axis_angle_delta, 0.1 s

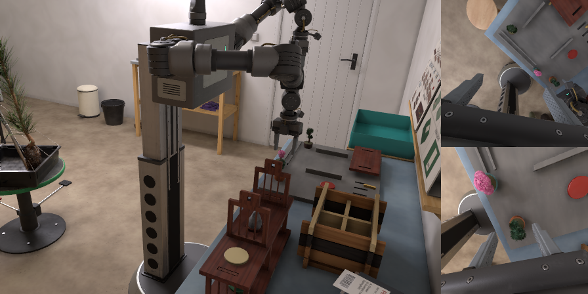R 411 86 145, 0 0 -100, 99 -10 0, 64. L 359 360 424, 0 0 -100, 50 -87 0, 110. Base. Camera 707 -1252 732, -36 84 -40, 91 41 4

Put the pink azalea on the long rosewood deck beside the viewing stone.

right position: -0.2 2.3 -1.2; rotation: 0.71 -0.70 0.11 0.4
left position: 0.0 0.0 0.0
base: 0.0 0.0 0.0
